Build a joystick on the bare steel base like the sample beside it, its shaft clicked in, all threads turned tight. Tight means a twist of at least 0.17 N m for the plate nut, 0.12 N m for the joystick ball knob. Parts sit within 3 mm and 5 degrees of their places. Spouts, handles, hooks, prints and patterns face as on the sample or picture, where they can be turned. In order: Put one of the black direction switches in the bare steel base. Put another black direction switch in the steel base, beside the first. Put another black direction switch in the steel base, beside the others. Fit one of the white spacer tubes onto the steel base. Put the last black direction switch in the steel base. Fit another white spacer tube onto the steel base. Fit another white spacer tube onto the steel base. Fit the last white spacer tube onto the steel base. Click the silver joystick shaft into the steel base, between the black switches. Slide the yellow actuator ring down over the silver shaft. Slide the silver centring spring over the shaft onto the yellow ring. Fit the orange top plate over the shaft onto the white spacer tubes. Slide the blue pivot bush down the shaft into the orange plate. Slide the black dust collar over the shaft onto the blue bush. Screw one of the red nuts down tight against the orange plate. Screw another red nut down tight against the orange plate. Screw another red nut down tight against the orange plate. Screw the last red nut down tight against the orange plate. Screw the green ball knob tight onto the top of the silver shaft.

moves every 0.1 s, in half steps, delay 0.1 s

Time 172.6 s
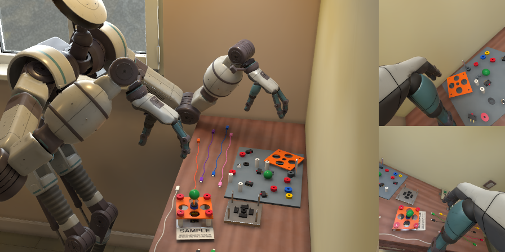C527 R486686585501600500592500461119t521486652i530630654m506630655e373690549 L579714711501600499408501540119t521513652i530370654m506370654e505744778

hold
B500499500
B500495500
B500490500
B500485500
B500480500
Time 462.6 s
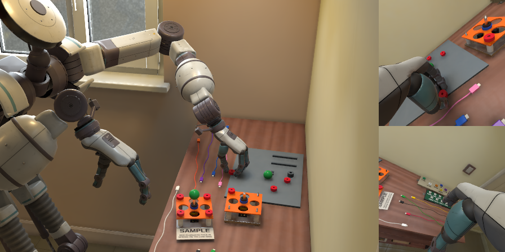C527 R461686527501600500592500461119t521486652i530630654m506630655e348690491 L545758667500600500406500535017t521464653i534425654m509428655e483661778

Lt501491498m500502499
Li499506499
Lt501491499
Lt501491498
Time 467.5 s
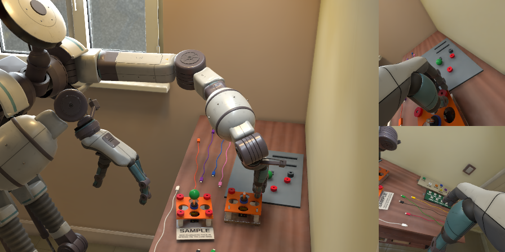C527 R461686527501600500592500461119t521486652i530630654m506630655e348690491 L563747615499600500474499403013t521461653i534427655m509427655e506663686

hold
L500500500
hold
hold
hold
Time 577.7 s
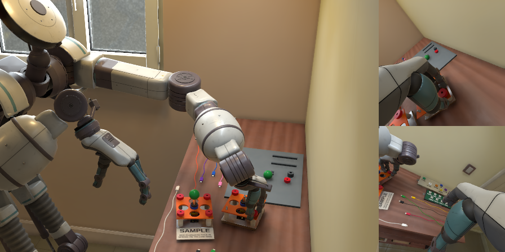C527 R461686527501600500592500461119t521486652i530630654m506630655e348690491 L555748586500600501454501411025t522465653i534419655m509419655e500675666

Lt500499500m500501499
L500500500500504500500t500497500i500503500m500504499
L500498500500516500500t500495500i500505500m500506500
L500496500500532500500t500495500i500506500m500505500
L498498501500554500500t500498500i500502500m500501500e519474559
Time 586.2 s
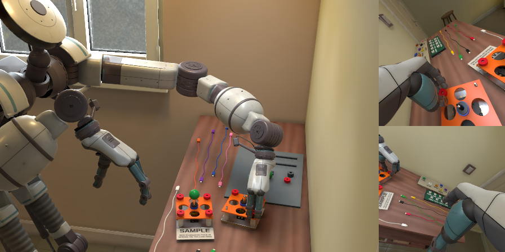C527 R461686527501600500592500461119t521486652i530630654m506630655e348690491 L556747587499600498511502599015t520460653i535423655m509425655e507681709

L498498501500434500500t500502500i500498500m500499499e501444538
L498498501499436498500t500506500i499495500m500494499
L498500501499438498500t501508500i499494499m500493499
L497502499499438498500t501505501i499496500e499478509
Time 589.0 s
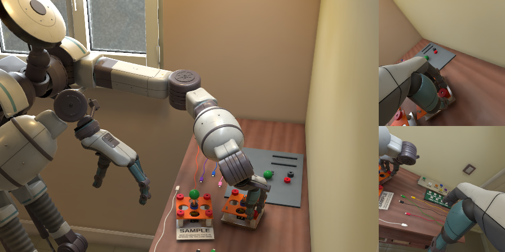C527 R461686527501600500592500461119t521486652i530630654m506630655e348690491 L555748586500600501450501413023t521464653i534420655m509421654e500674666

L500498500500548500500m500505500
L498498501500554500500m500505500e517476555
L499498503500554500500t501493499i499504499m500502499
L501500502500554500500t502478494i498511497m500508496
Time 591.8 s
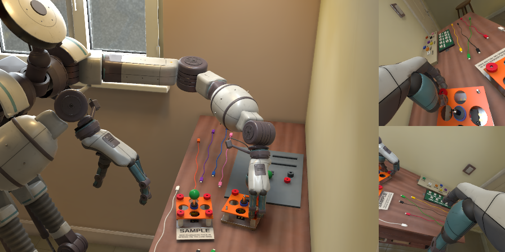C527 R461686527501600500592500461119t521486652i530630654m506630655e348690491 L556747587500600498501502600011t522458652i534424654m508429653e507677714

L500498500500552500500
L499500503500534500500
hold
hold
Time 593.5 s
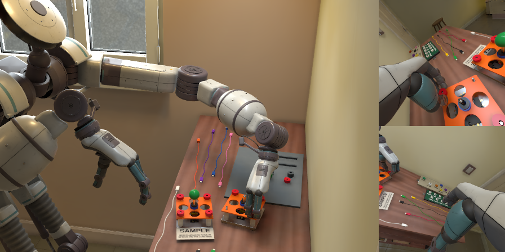C527 R461686527501600500592500461119t521486652i530630654m506630655e348690491 L556747587499600497530503595011t522458652i534423654m508428653e507683705

L497494503502472499500
L497494503500456500500t501501500i500499500
L498496501500442500500m500500499e501464546
L498498501498436501500t500503500i500497500m500499499
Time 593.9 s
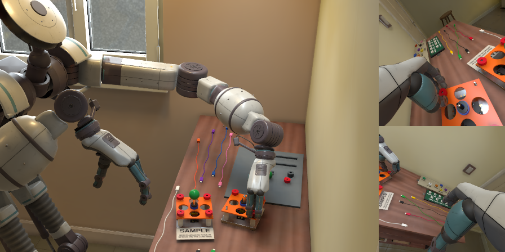C527 R461686527501600500592500461119t521486652i530630654m506630655e348690491 L556747588500600499512501599016t522459652i534421655m508425654e507681710

L498498501497434499500t500506500i499495499m500494499
L498500501499436498500t500507501i499494500m501493500e501444521
L497498499499440498500t500504501i500497500m501493500e500456513
L497500499500440500500i500501501m501497501e500486506
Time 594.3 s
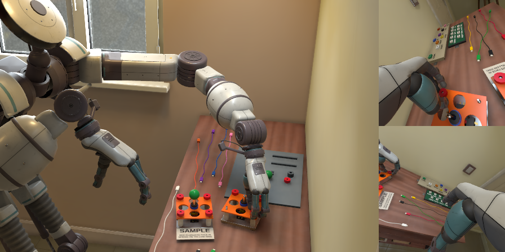C527 R461686527501600500592500461119t521486652i530630654m506630655e348690491 L555747588500600499469501595026t522465652i534417654m508420653e507672717

L498502501500436500500
L500500500499432498500m500501501
L499496498499430498500m500501500
L497500497501426497500
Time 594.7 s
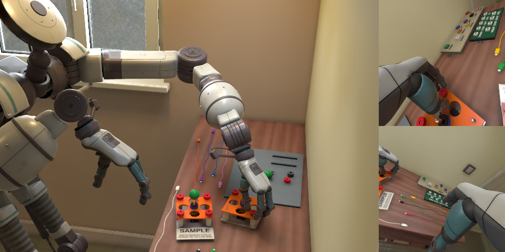C527 R461686527501600500592500461119t521486652i530630654m506630655e349690491 L555747588499600499431500573029t522466653i534417655m509417654e507669717

L497500497501420497500e504498444
L499500496501414497500
L498500494502408499500e499500413
L496500495502404499500
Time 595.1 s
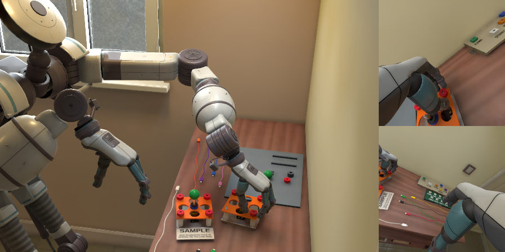C527 R461686527501600500592500461119t521486652i530630654m506630655e349690491 L555747587500600498404500526028t522466653i534418655m509418654e508669708

L498498494504404499500e491504391
L499500496506404498500e486498382
L500498494507404495500
L498498494508408493500e474514382
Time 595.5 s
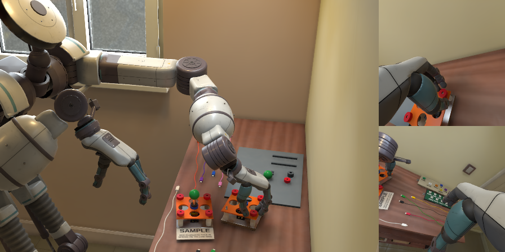C527 R461686527500600500592500461119t521486652i530630654m506630655e349690491 L555747587500600499408500461028t522466653i534418655m509418654e506670688

L498500494508416493500t500499500i500502500m500501500
L500502500504434499500
L501506502496452506500t500494499i500504499m500503499
L502504506494472506500t500499500i500501500m500501500
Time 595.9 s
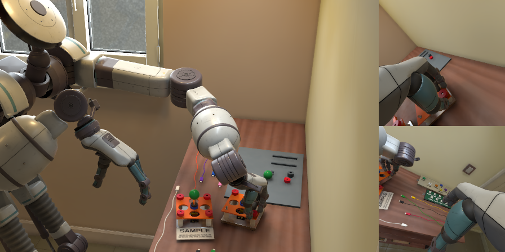C527 R461686527500600500592500461119t521486652i530630654m506630655e349690491 L555748586502600503443504418026t522466653i534419655m509418654e501674668

Lt500496499i500503499m500502499
L500500500t499501500i500499500m500500501
hold
Lt499502501
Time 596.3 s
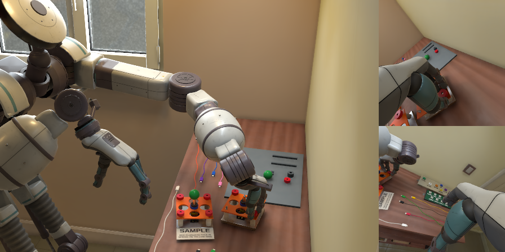C527 R461686527501600500592500461119t521486652i530630654m506630655e348690491 L555748586499600500454500411022t522463653i534421654m509420654e500676666

Lt500501500
Lm500502500
L498500501500508500500t500496500i500504500m500505500
L498500501500518500500t500496500m500506500
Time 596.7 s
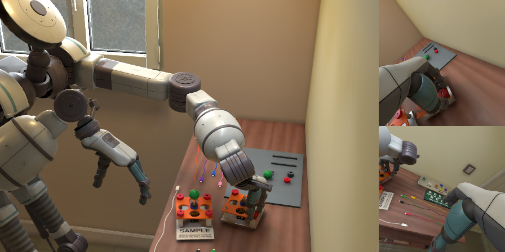C527 R461686527501600500592500461119t521486652i530630654m506630655e348690491 L555748586499600501454500411024t521464653i534420654m509420655e500676666

L498498501500532500500t500496500i500504500m500506499e513482536
L498498501500546500500t500501500i500501500m500501499
L498498501500554500500t501489497i499506498m500505497
L498500501500554500500t503476492i498513496m499511495
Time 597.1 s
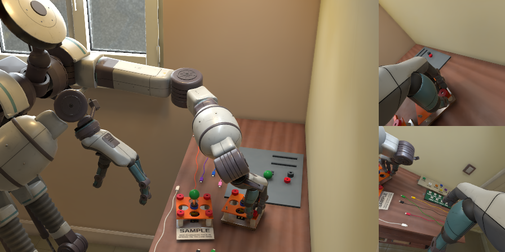C527 R461686527501600500592500461119t521486652i530630654m506630655e349690491 L555748586500600501437501423018t521462653i534422655m509425655e503674672

L500500500498554501500t504464485i497519493m499517492e514480559
L501498502498554501500
L501498502498554501500t503468486m499515493
L501498502498554501500t503468487
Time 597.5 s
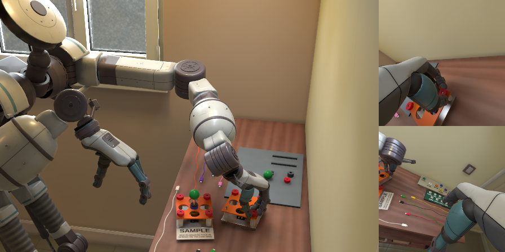C527 R461686527501600500592500461119t521486652i530630654m506630655e348690491 L554748587500600501412501452012t522458652i534424654m509428653e505670684

L501498502498556501500t503467486i497518493e508486565
L501498504498556501500t502471488i497516494m499513494
L503498503498554501500t502469487i497517494m499514494
L503498503498554501500t502470488m500513494e503494558
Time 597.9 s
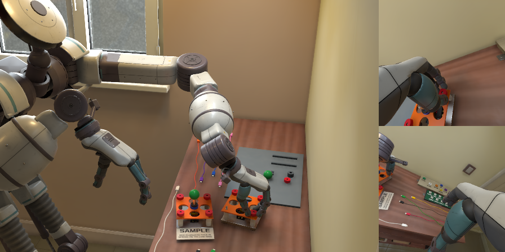C527 R461686527501600500592500461119t521486652i530630654m506630655e348690491 L554748587501600500401501489011t523458652i534424654m508428653e507668696

L503498503498554501500i497516494
L503498503498554501500t501471488m500512494
L503498501498554501500t500472489i497515495e499498547
L503498501498554501500m499511495
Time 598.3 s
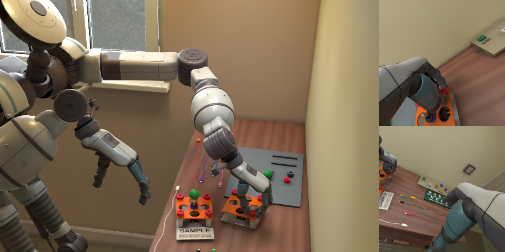C527 R461686527501600500592500461119t521486652i530630654m506630655e348690491 L554748587501600500404501526011t524458652i534424654m509428653e508668707

L503498501498554501500
L503498501498554501500t499473490
L503498501501556502500e498498526
L503498501501556502500
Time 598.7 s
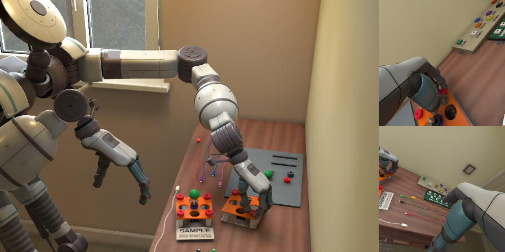C527 R461686527501600500592500461119t521486652i530630654m506630655e348690491 L555747587501600499420501560011t524458652i534424655m508428653e507668715

L503498501499554503500t498475490
L503498501498554501500e498512513
L503498501498554501500
L502498499499556503500t497476491i498515495m500510496
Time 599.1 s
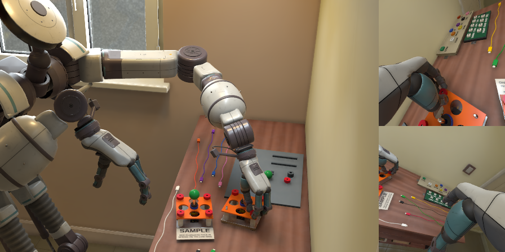C527 R461686527501600500592500461119t521486652i530630654m506630655e349690491 L555747587501600499449501586011t524457652i534423655m508428653e507669718

L502498499501556502500
L502498499501556502500
L500498500500544500500t496476491e500530481
L498498501500532500500
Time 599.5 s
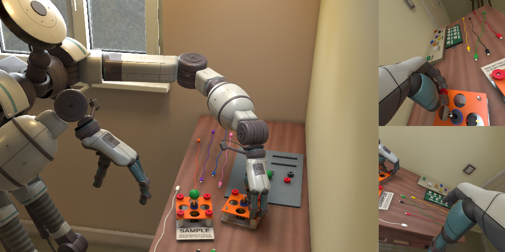C527 R461686527501600500592500461119t521486652i530630654m506630655e349690491 L556747588500600498484501599011t525458653i535423655m508429653e507676716

L498498501500522500500t494477491i497514495m500508496
L500498500500494500500
hold
hold
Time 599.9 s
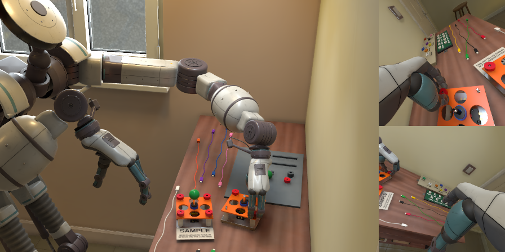C527 R461686527501600500592500461119t521486652i530630654m506630655e349690491 L555747587500600498496502600011t525458653i535423655m508429653e507679714

hold
Lt494478491
L498498501t495485495i498509497m500506497
L496500499500500500500t499496499i500502499m500501499
L495500498501496502500t500501500i500499500m500499500
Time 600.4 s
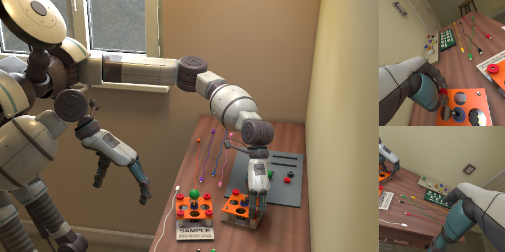C527 R461686527501600500592500461119t521486652i530630654m506630655e349690491 L556747587500600498492502600011t524458653i535423655m508428654e507678715

L495498498501486502500
L495498498500476500500t500501500i500499500m500499500
L497498499499462498500m500499500e501462515
L497498499500452500500t500503500i500496500m500496500
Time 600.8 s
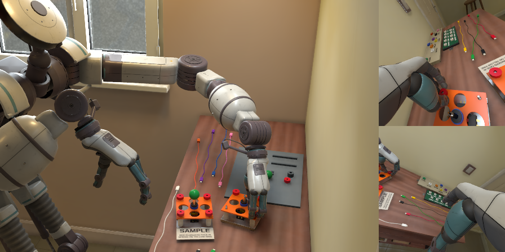C527 R461686527501600500592500461119t521486652i530630654m506630655e349690491 L555747587499600498483502599015t524460653i535422655m508427654e507676716

L497498499500446500500t499506500i499494500m500491500
L497500499500448500500t498503500i499498500m501494500
L500502500499456498500i499501500m501497500
L500502500499468498500i500503500e501482496
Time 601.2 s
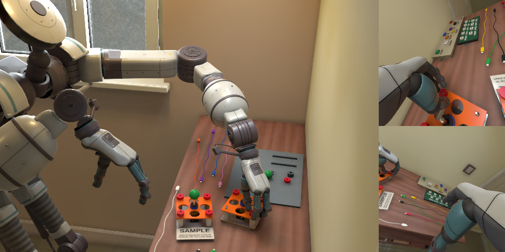C527 R461686527501600500592500461119t521486652i530630654m506630655e349690491 L554747587500600498451501587026t524465653i534417655m508420654e507668717

Li500502500m500501501
Lt499500500
hold
hold
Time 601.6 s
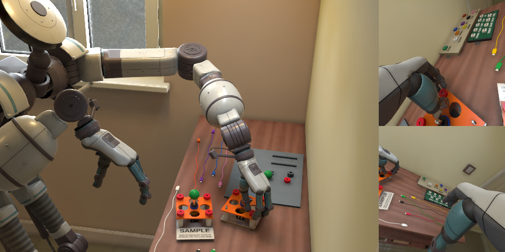C527 R461686527501600500592500461119t521486652i530630654m506630655e349690491 L554747587501600498439502579024t522464653i534420655m509420655e507666717

hold
hold
L497502499
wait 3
L500500500501500502500t500498500i500503500m500503500
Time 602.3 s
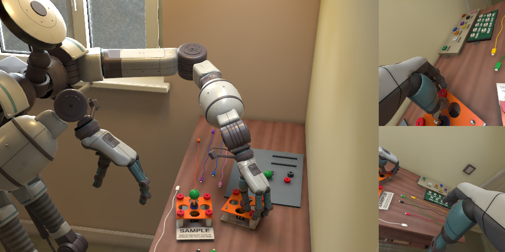C527 R461686527501600500592500461119t521486652i530630654m506630655e349690491 L554748587501600498439502579024t521464653i534420655m509420655e507666716

L497500499501502502500t500496500i500506500m500506500
L497500499500504500500
L498500501500506500500t500496500i500506499m500501499
L498500501500510500500t501494499i499504499m500504498
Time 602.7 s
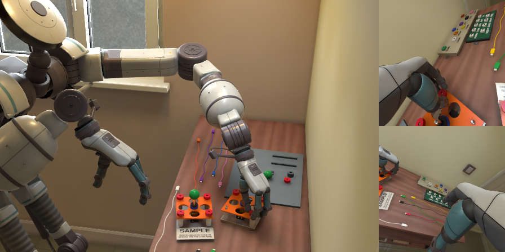C527 R461686527501600500592500461119t521486652i530630654m506630655e349690491 L554747587500600499440501580018t521462653i534424655m509424655e507666716

L500500500500516500500t502481494i498510496m499511495
L500500500500522500500t503469488i497516494m499517493
L500500500500526500500t502476491i497513495m499513494
L500500500500528500500t502474490i497514495m500514494
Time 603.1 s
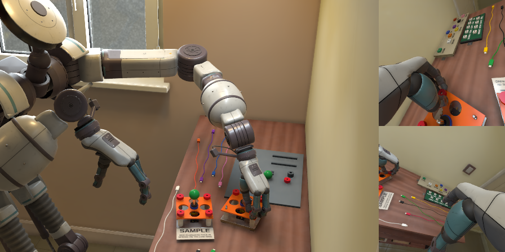C527 R461686527501600500592500461119t521486652i530630654m506630655e349690491 L554748587500600499451501587013t522459653i534426654m508425654e507667717

L500498500500528500500t503471489i497515495m499516493e500512500
L500498500500528500500t503468487i497517494m499517493
L500498500501526502500
L500498500499526503500t501468487m500515493
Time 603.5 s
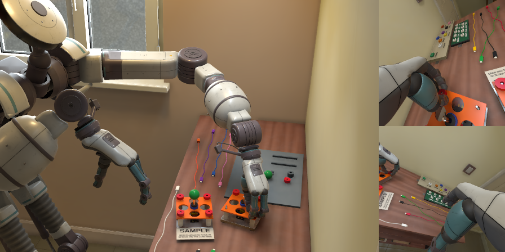C527 R461686527501600500592500461119t521486652i530630654m506630655e349690491 L554748587500600499469501595011t524458653i534426654m507427654e507670717

L500500500498528501500t500470488m501514493
L499500498500528500500t498472488i497515494m501512494
L499498498500528500500t497474489e500514483
L497498499500528500500t495475490i497515495m500510495
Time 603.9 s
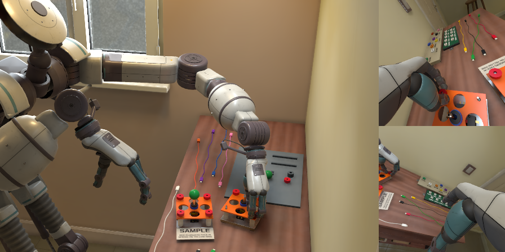C527 R461686527501600500592500461119t521486652i530630654m506630655e349690491 L555748587500600498487502599011t527458652i534425655m508428654e507675716

L497498499500526500500t494476491
L500500500500520500500m500509496
L500500500500514500500t493477491i498516494
L500500500502512499500m500508496
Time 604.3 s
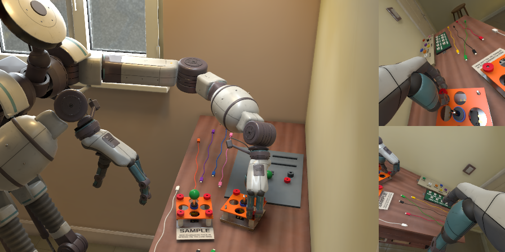C527 R461686527501600500592500461119t521486652i530630654m506630655e348690491 L554747587499600498502502600011t527457652i534424655m508429653e507678713

L500500500502510499500t492478491
L500500500500510500500
L500500500500500500500
hold
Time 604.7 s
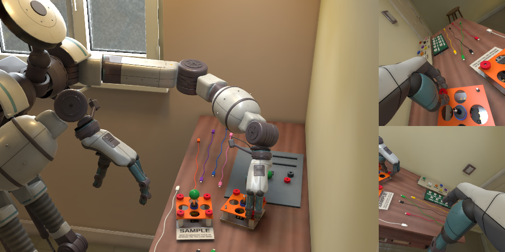C527 R461686527501600500592500461119t521486652i530630654m506630655e349690491 L554748587499600498508502600011t526458652i535424655m508429653e507680711

hold
Lt492477491m500507497
hold
Lt492475490m500508496
L498498501500508500500
L497496499500516500500
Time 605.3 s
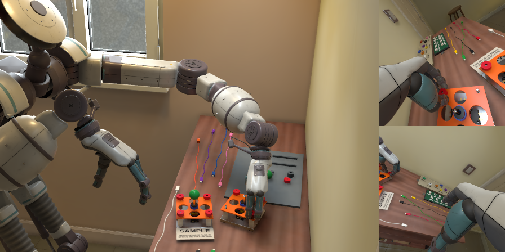C527 R461686527501600500592500461119t521486652i530630654m506630655e349690491 L554748587499600498506502600011t524458652i535424655m508429654e507679712

L497496497500520500500
L497496499500522500500
L499496498499522498500
L500496500500522500500
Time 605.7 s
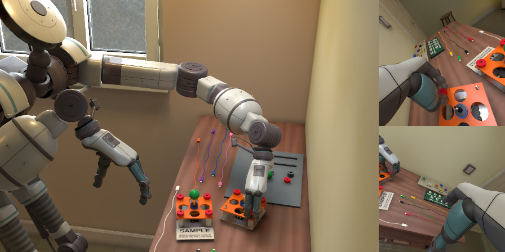C527 R461686527501600500592500461119t521486652i530630654m506630655e349690491 L554747587499600498519502598011t524458652i535424655m508428654e507681709

L500496500500516500500t492475490i496517494
hold
hold
L500500500500500500500
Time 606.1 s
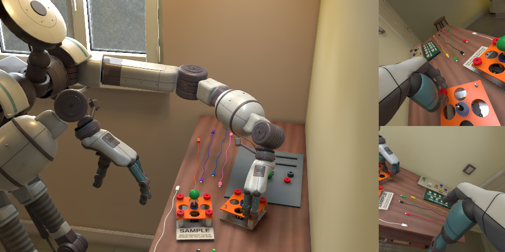C527 R461686527501600500592500461119t521486652i530630654m506630655e349690491 L554747586499600498527503596011t524458652i534423655m508428654e507683707

hold
hold
Lt491476490i497518494
hold
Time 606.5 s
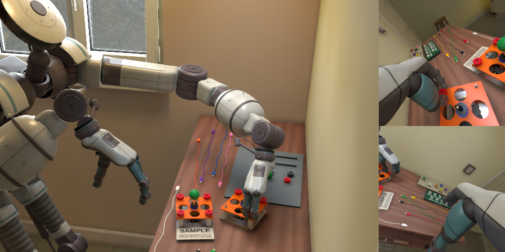C527 R461686527501600500592500461119t521486652i530630654m506630655e349690491 L554748586499600498526503597011t523458652i534423655m508428654e507683707

hold
hold
hold
hold
